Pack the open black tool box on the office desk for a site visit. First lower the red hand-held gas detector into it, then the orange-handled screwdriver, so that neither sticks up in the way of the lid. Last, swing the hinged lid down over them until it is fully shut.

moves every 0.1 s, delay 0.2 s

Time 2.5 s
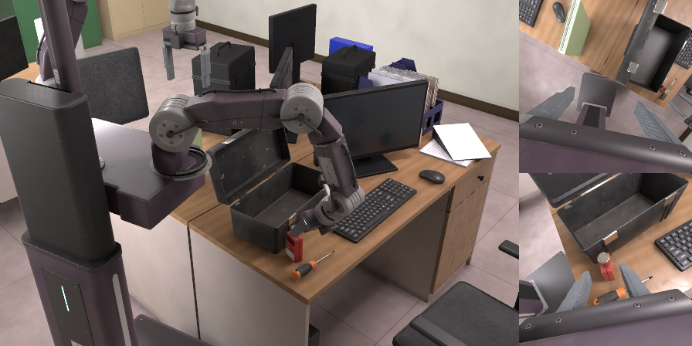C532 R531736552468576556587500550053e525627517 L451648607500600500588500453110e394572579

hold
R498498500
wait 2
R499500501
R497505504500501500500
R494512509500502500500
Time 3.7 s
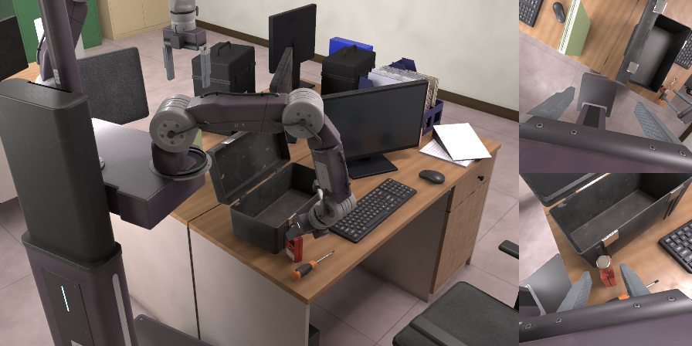C532 R527744557469576557588500547053e526632520 L451648607500600500588500453110e394572579

R497506505
R498502503
hold
hold
R499499499500500499460
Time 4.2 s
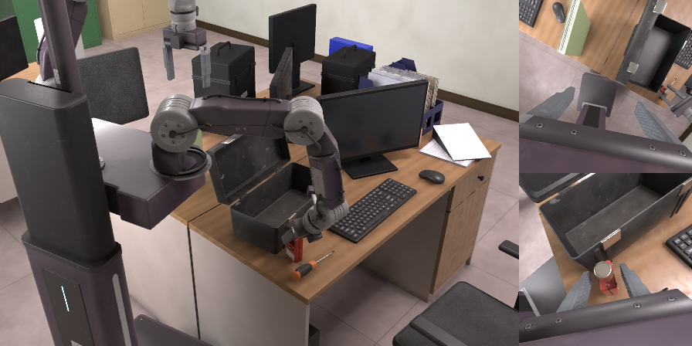C532 R525751562470576557589500546053e527638524 L451648607500600500588500453110e394572579

R499499499500500499460
R500499500500500500460
R500499500500500500490
R499499500500500500490
R499499500500500500490
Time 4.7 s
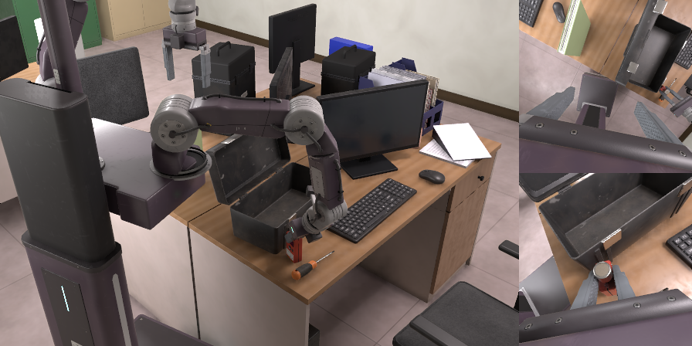C532 R525751562470577557589500546027e527637523 L451648607500600500588500453110e394572579

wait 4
R499493500
R499486500499501500500
R499476501496503500500
R499467501493506500500
R499463502489509499500
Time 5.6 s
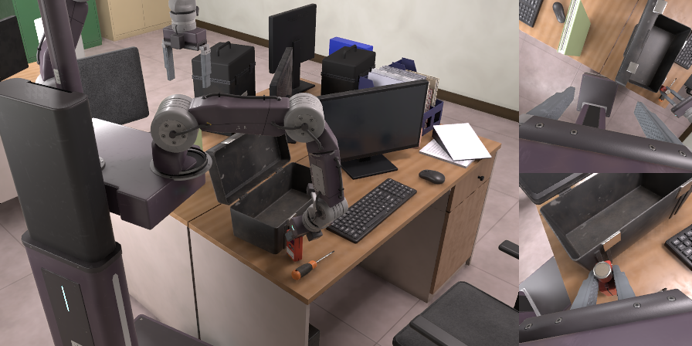C532 R525748562471577557589500546027e526635524 L451649607500600500588500453110e394572579

R498464503487510499500
R498466505486511500500
R497467507486511500500
R496470509486511500500
R495473510487510500500
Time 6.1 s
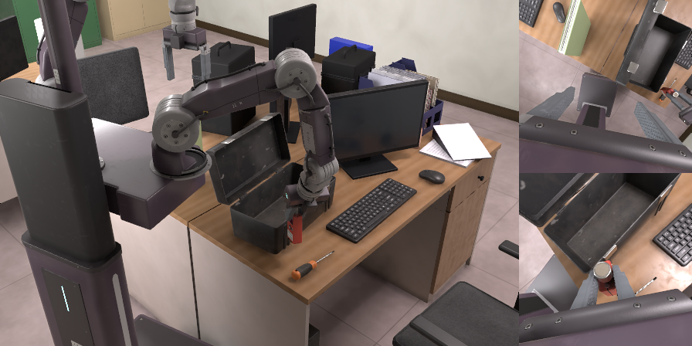C532 R525731563480588544595507530027e520610532 L451649607500600500588500453110e394572579

R495477511488509500500
R495481513490508500500
R495485514491508500500
R495489515492508499500
R494492515492507499500
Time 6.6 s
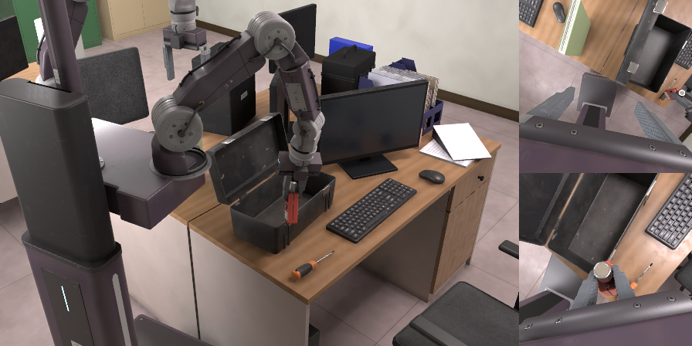C532 R523718569487596524599511511027e507594544 L451649607500600500588500453110e394572579

R493494516492507500500
R493496517492507500500
R493498517492508500500
R492502518491508500500
R491505520490509500500
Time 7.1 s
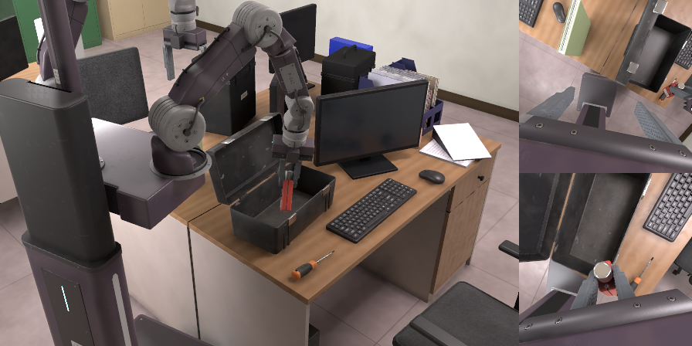C532 R520715577491599511599510497027e500591553 L451649607500600500588500453110e394572579

R491508521488510499500
R490512522487510499500
R490517521487511499500
R491519519487511499500
R494516513490509499500
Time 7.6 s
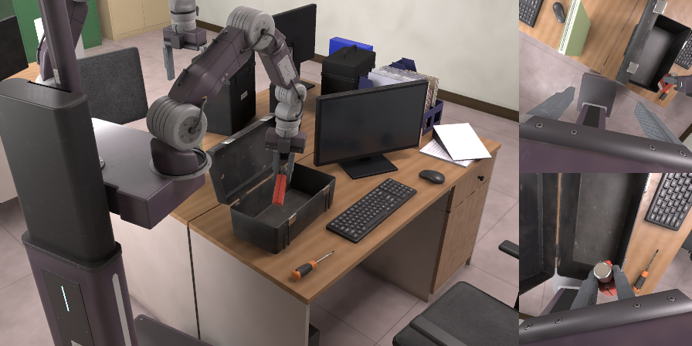C532 R516719588492599491598506479027e496599568 L451649607500600500588500453110e394572579

R496512507493507499500
R497506502
hold
hold
hold
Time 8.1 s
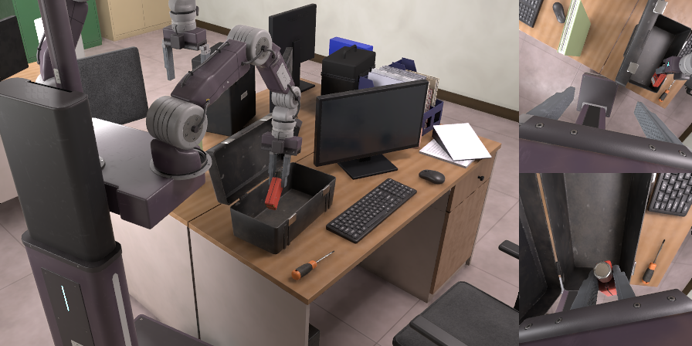C532 R513727594491597476594500465027e495612578 L451649607500600500588500453110e394572579

R499507500499500500506
R499518500
R499532500
R500542500
R500544500
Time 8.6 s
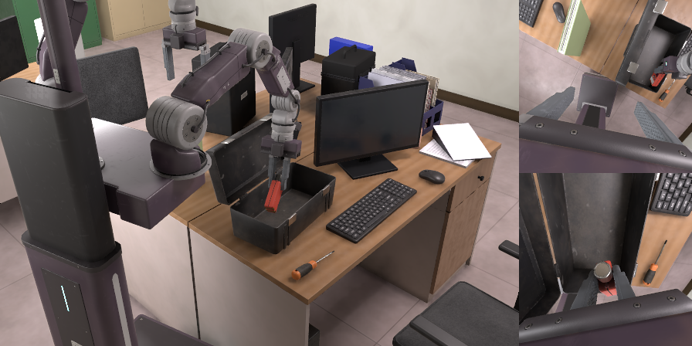C532 R513731594491596475594500465027e495615579 L451649607500600500588500453110e394572579

R499540500
R500531502
R501524506
R503519510
R504518512
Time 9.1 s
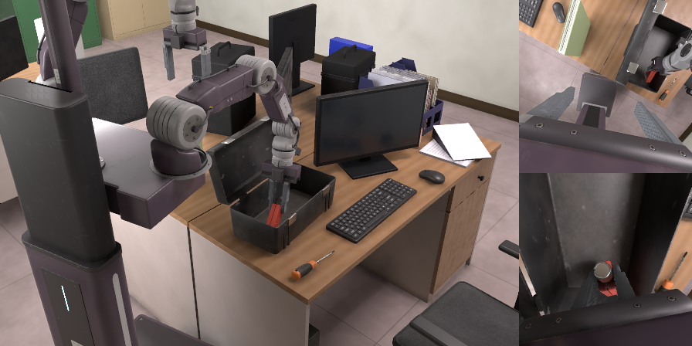C532 R513752595490596475594500465028e498634582 L451649607500600500588500453110e394572579

R504520512
R503519509
R502513506
R501508503
R501504502
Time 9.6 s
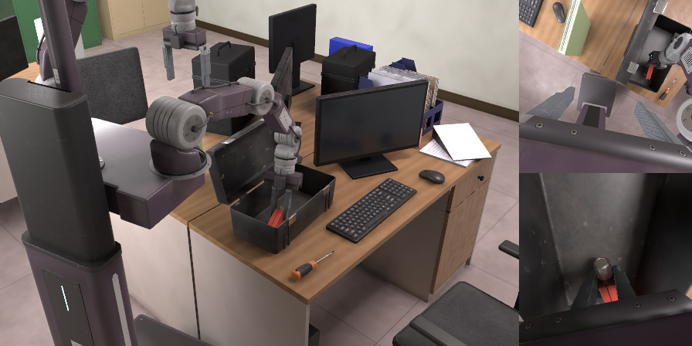C532 R515762600490596474594500465028e496650582 L451649607500600500588500453110e394572579

R500501501502500499515
R500501501502500499500
hold
hold
hold
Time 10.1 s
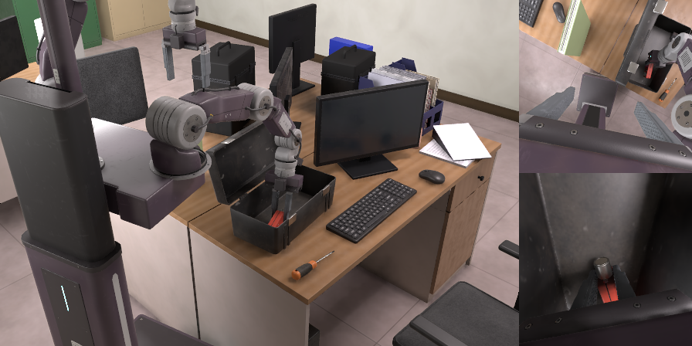C532 R516764601491596475594500465039e496652582 L451649607500600500588500453110e394572579

hold
hold
R500493500
R500486500
R500472501
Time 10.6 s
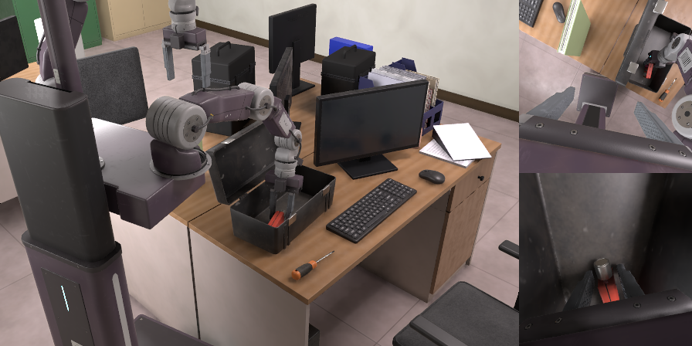C532 R516764601491597476594500465043e496652582 L451649607500600500588500453110e394572579

R500460501501501501500
R501453498503502502500
R501452492507504504500
R502455484511507505500
R504460476513510505504
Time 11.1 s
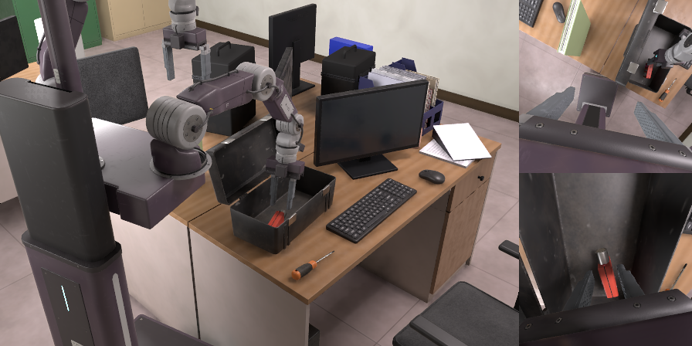C532 R516749601490597478593502463043e498635582 L451649607500600500588500453110e394572579

R506467468512512503500
R508475461511514501500
R509485456509516498500
R511493452506516496500
R512502449503515494500
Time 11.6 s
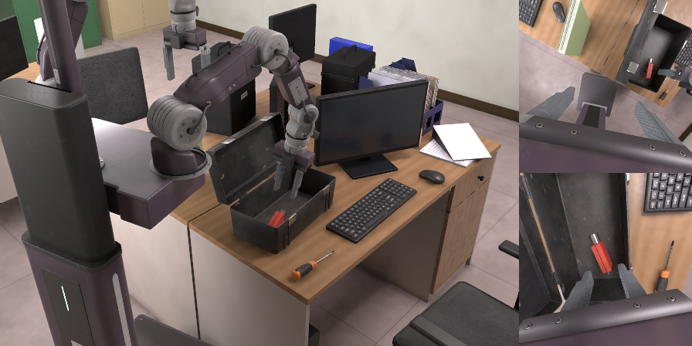C532 R520730588483598503584516449047e505608565 L451649607500600500588500453110e394572579

R512510449500514493500
R512518449496512492500
R511525453493509492500
R508529462491504493500
R506530471490500494500
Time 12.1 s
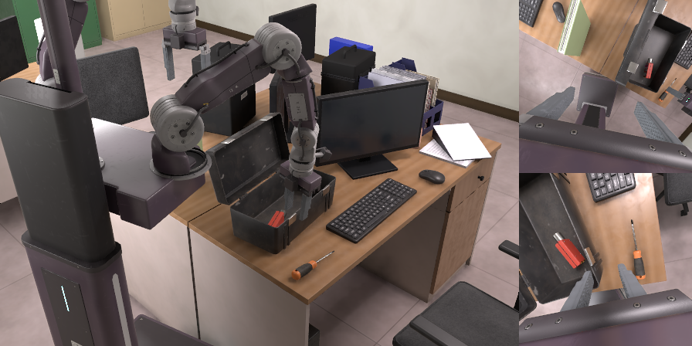C532 R527732562496599511569511429047e513603547 L451648607500600500588500453110e394572580

R504529478490498494500
R502525484491497496500
R500519491493497497500
R500509496496498499500
hold
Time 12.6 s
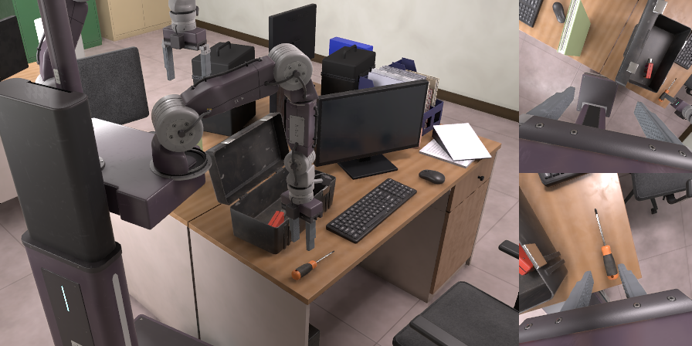C532 R531747547506600496568493427047e519616547 L451649607500600500588500453110e394572579

hold
hold
R500508500
R501517499
R502527498500501499500
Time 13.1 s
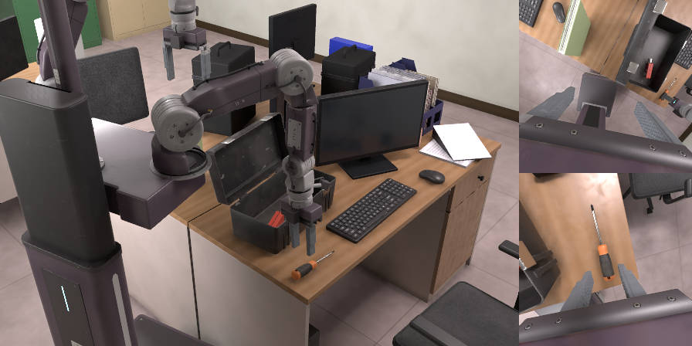C532 R531749546507600493569490429047e519618548 L451648607500600500588500453110e394572579

R502532498
R501530498500501500500
R501523498
R501515499
R501508500
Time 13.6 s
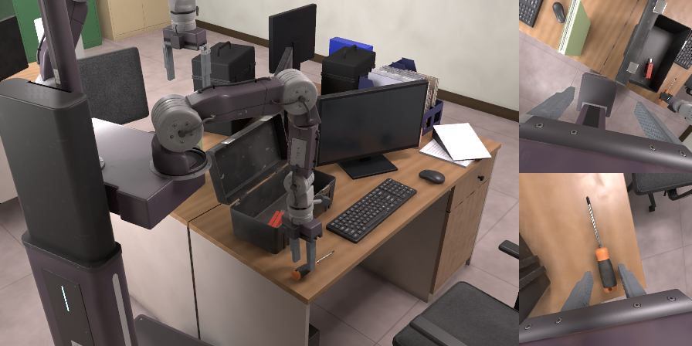C532 R532763545507599492569490428047e522632548 L451649607500600500588500453110e394572579

R500503500
hold
hold
R499499500500500499460
R499499500500500499460
